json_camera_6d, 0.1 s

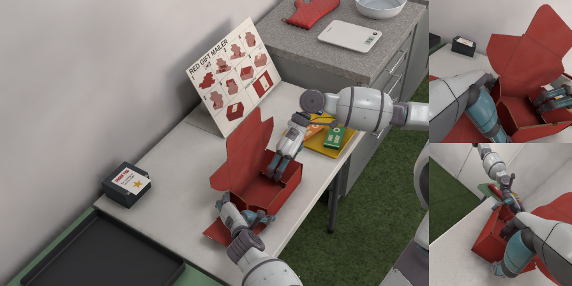R 230 91 1748, -17 75 63, -59 44 -68, 63, tips 21 17 153, 30 100 155, 6 100 154. L 112 207 1652, 52 -11 85, 82 35 -46, 119, tips 21 23 146, 31 -140 147, 6 -137 150. Base. Camera 1338, -8 -72 -69
{"right": {"position": [0.230, 0.091, 1.748], "rotation": [0.790, 0.490, -0.368, -0.588, 0.438, -0.680], "gripper": 0.063, "thumb": [0.021, 0.017, 0.153], "index": [0.030, 0.100, 0.155], "middle": [0.006, 0.100, 0.154]}, "left": {"position": [0.112, 0.207, 1.652], "rotation": [0.249, -0.929, -0.273, 0.816, 0.353, -0.458], "gripper": 0.119, "thumb": [0.021, 0.023, 0.146], "index": [0.031, -0.140, 0.147], "middle": [0.006, -0.137, 0.150]}, "base": [0.000, 0.000, 0.000]}

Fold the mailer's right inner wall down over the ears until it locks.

{"right": {"position": [0.222, 0.089, 1.750], "rotation": [0.779, 0.526, -0.340, -0.586, 0.419, -0.694], "gripper": 0.062, "thumb": [0.021, 0.017, 0.153], "index": [0.030, 0.099, 0.155], "middle": [0.006, 0.099, 0.154]}, "left": {"position": [0.112, 0.207, 1.652], "rotation": [0.251, -0.929, -0.273, 0.815, 0.354, -0.458], "gripper": 0.119, "thumb": [0.020, 0.022, 0.146], "index": [0.031, -0.136, 0.148], "middle": [0.006, -0.137, 0.150]}, "base": [0.000, 0.000, 0.000]}
